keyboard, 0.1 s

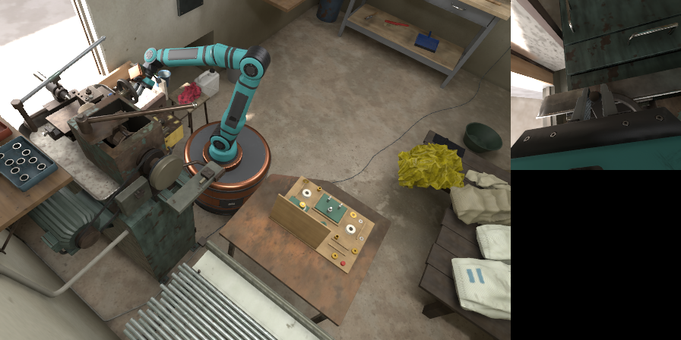R -486 1165 1210, -45 64 -62, 81 0 -59, 19. Base. Camera 2077, 10 82 56, 99 -13 0

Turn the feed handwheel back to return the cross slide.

> d1 x3
